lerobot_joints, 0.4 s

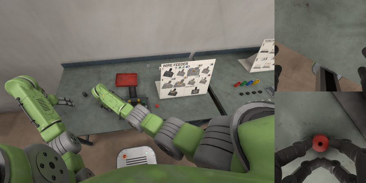R joints -43 31 16 36 149 100 -38, 474 164 22, 0 0 -100, -64 -76 0, 19, tips 18 -17 146, 18 18 146, -18 5 145, -18 -4 145. L joints 34 -20 81 51 120 148 -155, 419 423 205, 0 0 -100, 49 -87 0, 126, tips 18 74 147, 18 -74 147, -18 -74 147, -18 74 147. Torso joints 843. Base. Head -8 58. Camera 102 -7 825, 52 -8 -85, -14 -99 0
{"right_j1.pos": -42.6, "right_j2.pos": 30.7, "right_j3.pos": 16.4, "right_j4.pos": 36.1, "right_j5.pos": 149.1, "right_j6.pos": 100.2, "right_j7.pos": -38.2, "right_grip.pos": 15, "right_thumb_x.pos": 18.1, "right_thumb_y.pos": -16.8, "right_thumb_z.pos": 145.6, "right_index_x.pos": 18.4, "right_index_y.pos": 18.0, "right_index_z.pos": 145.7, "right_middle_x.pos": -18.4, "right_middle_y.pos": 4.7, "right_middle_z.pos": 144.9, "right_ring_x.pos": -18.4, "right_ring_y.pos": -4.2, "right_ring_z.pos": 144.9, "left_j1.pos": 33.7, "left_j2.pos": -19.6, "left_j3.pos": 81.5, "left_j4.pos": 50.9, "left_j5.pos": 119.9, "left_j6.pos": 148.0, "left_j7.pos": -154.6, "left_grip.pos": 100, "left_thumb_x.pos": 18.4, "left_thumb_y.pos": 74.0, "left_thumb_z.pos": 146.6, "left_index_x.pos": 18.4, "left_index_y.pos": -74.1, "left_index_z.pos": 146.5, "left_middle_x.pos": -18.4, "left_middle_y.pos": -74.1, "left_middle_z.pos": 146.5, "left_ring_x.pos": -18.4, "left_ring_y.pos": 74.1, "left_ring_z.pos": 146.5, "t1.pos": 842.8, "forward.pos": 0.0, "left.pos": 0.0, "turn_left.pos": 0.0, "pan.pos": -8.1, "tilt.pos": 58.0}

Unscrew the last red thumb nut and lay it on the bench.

{"right_j1.pos": -42.6, "right_j2.pos": 31.1, "right_j3.pos": 15.8, "right_j4.pos": 35.8, "right_j5.pos": 149.4, "right_j6.pos": 99.4, "right_j7.pos": -37.9, "right_grip.pos": 3, "right_thumb_x.pos": 18.3, "right_thumb_y.pos": 17.6, "right_thumb_z.pos": 125.0, "right_index_x.pos": 18.4, "right_index_y.pos": -28.4, "right_index_z.pos": 113.4, "right_middle_x.pos": -18.4, "right_middle_y.pos": -37.3, "right_middle_z.pos": 108.1, "right_ring_x.pos": -18.4, "right_ring_y.pos": 38.4, "right_ring_z.pos": 108.4, "left_j1.pos": 33.7, "left_j2.pos": -19.6, "left_j3.pos": 81.5, "left_j4.pos": 51.0, "left_j5.pos": 119.9, "left_j6.pos": 148.0, "left_j7.pos": -154.6, "left_grip.pos": 100, "left_thumb_x.pos": 18.4, "left_thumb_y.pos": 74.0, "left_thumb_z.pos": 146.6, "left_index_x.pos": 18.4, "left_index_y.pos": -74.1, "left_index_z.pos": 146.5, "left_middle_x.pos": -18.4, "left_middle_y.pos": -74.1, "left_middle_z.pos": 146.5, "left_ring_x.pos": -18.4, "left_ring_y.pos": 74.1, "left_ring_z.pos": 146.5, "t1.pos": 842.8, "forward.pos": 0.1, "left.pos": 0.0, "turn_left.pos": 0.0, "pan.pos": -8.2, "tilt.pos": 57.8}
